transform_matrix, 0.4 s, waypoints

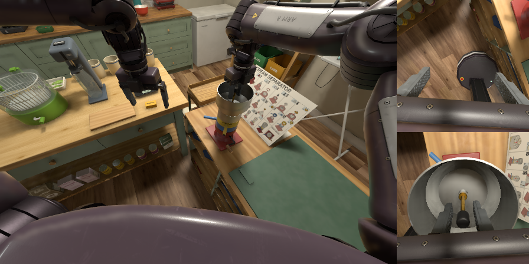R 621 -91 316, 0 0 -100, 57 -82 0, 34. L 461 223 374, 0 0 -100, 0 -100 0, 110. Base. Camera 130 10 691, 58 7 -81, 12 -99 0
right matrix: 0.824 0.566 0.000 0.621 0.566 -0.824 -0.002 -0.091 -0.001 0.002 -1.000 0.316; gripper: 0.034
left matrix: 1.000 0.000 -0.003 0.461 0.000 -1.000 -0.001 0.223 -0.003 0.001 -1.000 0.374; gripper: 0.110
base: 0.000 0.000 0.000

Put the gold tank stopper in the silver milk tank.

right matrix: 0.824 0.566 0.001 0.615 0.566 -0.824 -0.001 -0.093 0.000 0.001 -1.000 0.373
left matrix: 1.000 0.000 -0.002 0.462 0.000 -1.000 0.000 0.223 -0.002 0.000 -1.000 0.373
